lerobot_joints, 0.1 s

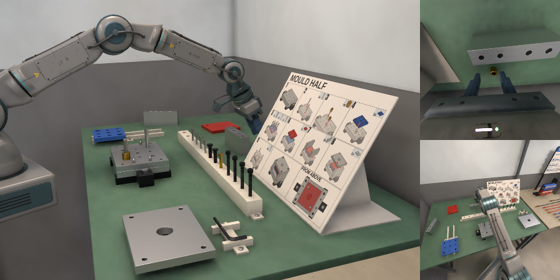R joints 18 58 -10 58 12 40 -4, 766 -299 912, 38 -17 -91, 42 91 0, 44. Torso joints 509. Base. Camera -189 -1102 1263, 65 70 -29, 73 -68 -3
{"j1.pos": 18.0, "j2.pos": 57.9, "j3.pos": -10.3, "j4.pos": 58.0, "j5.pos": 11.6, "j6.pos": 40.0, "j7.pos": -4.1, "grip.pos": 40, "t1.pos": 508.9, "forward.pos": 0.0, "left.pos": 0.0, "turn_left.pos": 0.0}

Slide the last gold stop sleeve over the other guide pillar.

{"j1.pos": 18.1, "j2.pos": 58.8, "j3.pos": -10.0, "j4.pos": 58.7, "j5.pos": 11.7, "j6.pos": 38.3, "j7.pos": -4.3, "grip.pos": 40, "t1.pos": 508.9, "forward.pos": 0.0, "left.pos": 0.0, "turn_left.pos": 0.0}
